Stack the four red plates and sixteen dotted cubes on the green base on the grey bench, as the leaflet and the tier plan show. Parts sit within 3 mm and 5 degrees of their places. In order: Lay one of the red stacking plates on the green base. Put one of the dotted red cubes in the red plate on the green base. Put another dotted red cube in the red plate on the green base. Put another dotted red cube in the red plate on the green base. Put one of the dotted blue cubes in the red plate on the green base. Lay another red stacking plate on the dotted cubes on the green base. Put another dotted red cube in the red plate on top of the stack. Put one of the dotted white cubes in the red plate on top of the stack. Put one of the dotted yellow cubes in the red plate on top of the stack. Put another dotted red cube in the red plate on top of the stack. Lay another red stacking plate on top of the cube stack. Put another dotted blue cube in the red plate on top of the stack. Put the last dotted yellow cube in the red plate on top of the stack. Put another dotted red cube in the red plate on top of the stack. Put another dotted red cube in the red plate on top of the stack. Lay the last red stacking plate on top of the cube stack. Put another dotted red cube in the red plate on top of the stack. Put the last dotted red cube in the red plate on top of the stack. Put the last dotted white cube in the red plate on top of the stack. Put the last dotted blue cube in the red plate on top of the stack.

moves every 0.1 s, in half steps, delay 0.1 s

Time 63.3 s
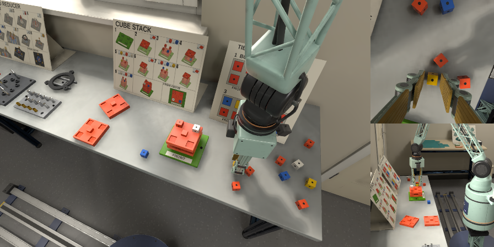C554 R536645315500600500481500402035e501452284

hold
hold
hold
hold
R494476501500502500500
R483450506
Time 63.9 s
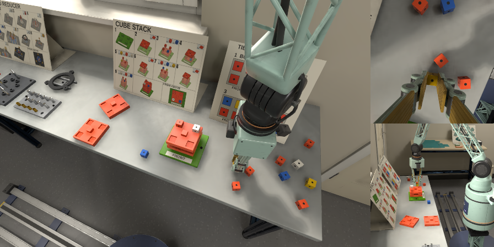C554 R536645315500600500480500402021e499451283

R454436514500504500500
R428442524498508500500
R411450532498508500500
R403460534500508502500
R401468534501510506500
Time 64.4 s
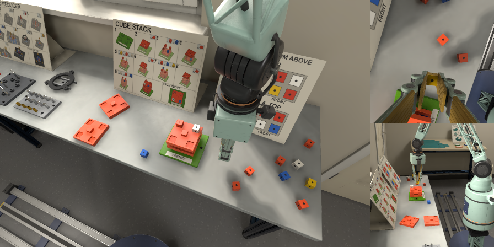C554 R519629321503600499474500403021e478440279

R399470535501510506500
R399472535501508506500
R401474534501508506500
R407484533502510508500
R416498529502508508500
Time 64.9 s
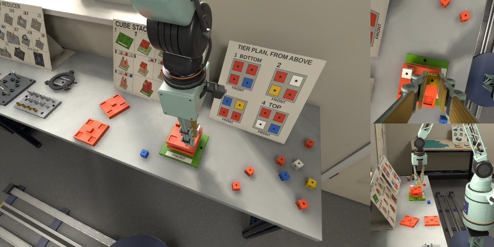C554 R493621331503600499466501406021e460435279

R443514519501506506500
R471524508
R491520504
hold
hold
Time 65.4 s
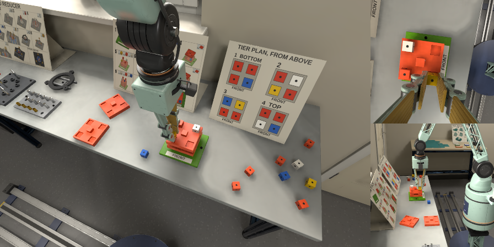C554 R482625335501600500462500407021e458437283

R500508498
R500516498
R500516500
R500512500
R500508500
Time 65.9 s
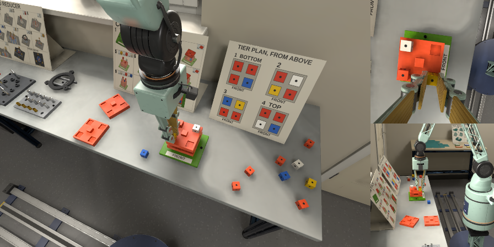C554 R482627334500600500462500407021e459438286

R500506500
hold
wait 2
R500500500500500500512
hold
hold
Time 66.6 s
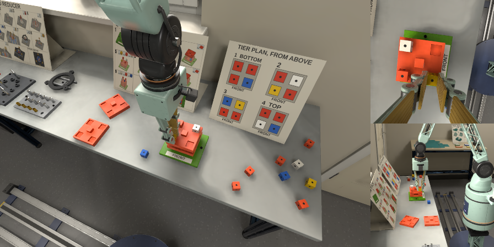C554 R482628334500600500462500407021e459438287

hold
hold
hold
R502488500
R503466497500498500500
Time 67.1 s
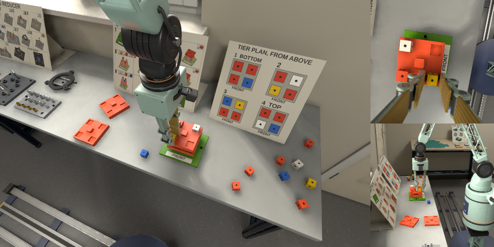C554 R482628335500600500462500407034e459438286

R521452485500494500500
R550454466500490500500
R571474451500486502503
R580496443498484500500
R586514442498482498500
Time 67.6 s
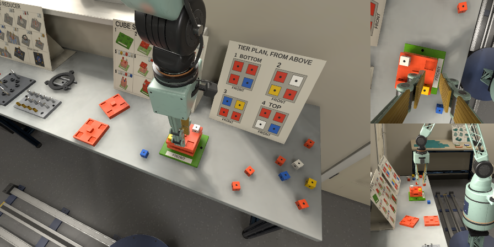C554 R496619325499600501472501404037e463434273

R584522443497482497500
R584524443497482497500
R584526443497482497500
R583526441497482495500
R582528443497482495500
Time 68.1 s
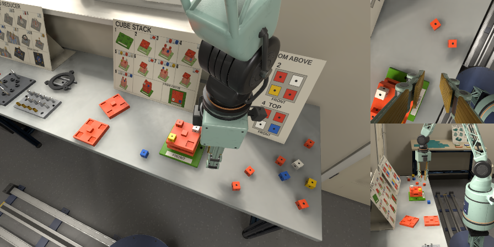C554 R518625309498600502490501401037e479437269

R576532446497484495500
R567538452497486495500
R548540465495490495500
R526538480
R510526492497498495500
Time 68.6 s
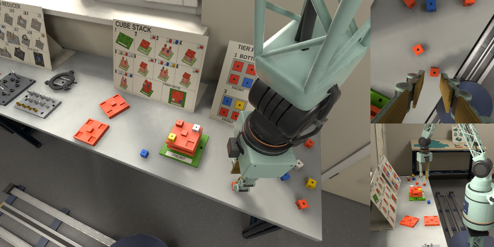C554 R533635298498600501500501400037e495443269

R503512497
hold
hold
hold
R500516500
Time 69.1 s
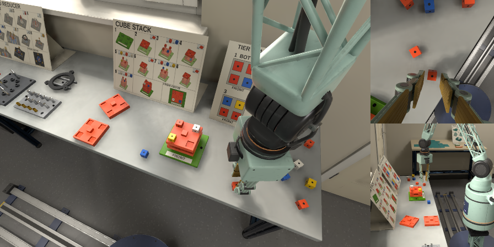C554 R534636298500600500501500400037e495444270

R498530500
R498536500
R500530500
R500522500
R500512500500500500477
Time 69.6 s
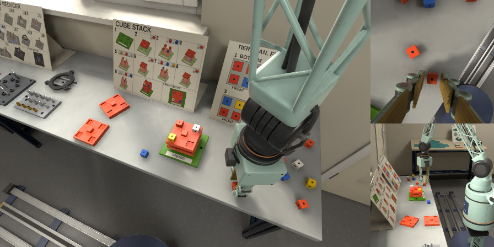C554 R533644298500600500501500400037e501448274

R500504500
hold
R500502500
R500502500
hold
